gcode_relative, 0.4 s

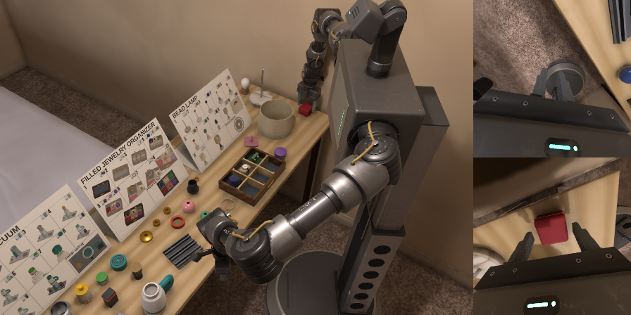R 124 -714 47, 0 0 -100, -80 60 0, 76. L 457 303 132, 0 0 -100, 8 -100 0, 20. Base. Camera 378 1030 1410, 4 -70 -71, -100 -6 1

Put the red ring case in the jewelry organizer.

T1 G91 G1 X0.2 Y0.0 Z0.6 A0.0 B0.0 C0.0 S47.9
